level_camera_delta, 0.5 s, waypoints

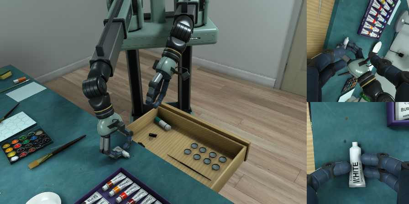R -140 613 616, 26 94 -23, -67 0 -74, 16, tips 0 -20 130, 12 12 131, -12 15 131. L -30 445 677, -43 70 -57, -20 -69 -69, 40, tips 0 29 145, 12 -28 147, -12 -28 147. Camera 734, -3 55 83, 100 5 0

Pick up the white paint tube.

R496502533507500508498t500501499i500500500m500499499 L500500500500500500501t500500500i500500500m500500500
